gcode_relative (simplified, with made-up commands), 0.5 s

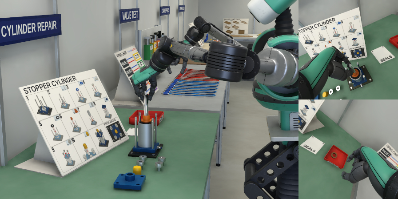R 444 -291 231, 0 0 -100, 100 -1 0, 22, tips 15 22 124, 15 73 126, 7 44 74, -10 40 66, -21 39 59. L 494 102 198, -3 -31 -95, -100 0 3, 4, tips 16 -33 124, 16 -58 126, 7 -45 62, -10 -43 56, -22 -42 51. Base. Camera 178 1563 525, 20 -96 -22, -98 -20 0

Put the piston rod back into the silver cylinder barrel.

T2 G91 G1 X0.2 Y-0.4 Z-12.8 A0.0 B0.0 C0.0 S0.0
